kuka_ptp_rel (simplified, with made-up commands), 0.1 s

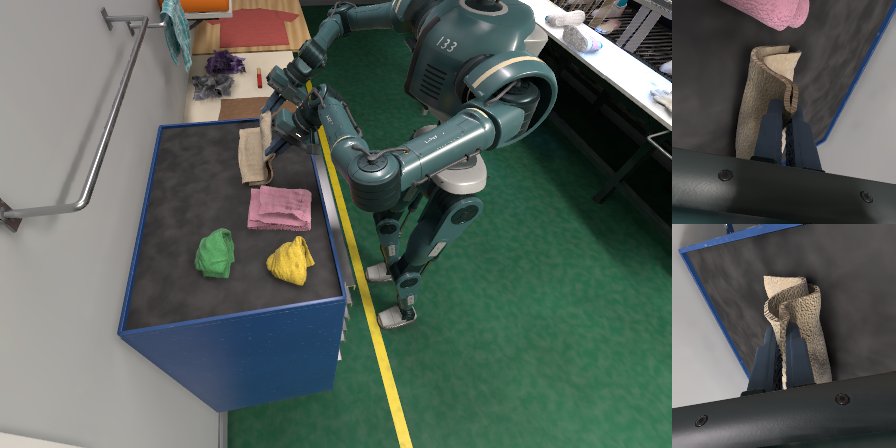R joints 58 52 -70 122 -147 73 159, 508 -174 1042, 67 10 -73, -74 1 -68, 6. L joints 81 24 -95 111 36 -79 2, 508 21 1047, 67 -10 -73, 74 1 68, 6. Torso joints 502. Base. Camera 494 732 1639, -15 -60 -79, -98 18 4

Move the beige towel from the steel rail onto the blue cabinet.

R: PTP_REL {A1 -0.99, A2 0.42, A3 -0.30, A4 0.91, A5 -1.18, A6 -0.10, A7 0.76}
R: GRIP(4.9)
L: PTP_REL {A1 -0.56, A2 -0.08, A3 -0.44, A4 0.79, A5 -0.89, A6 -0.50, A7 0.90}
L: GRIP(5.1)
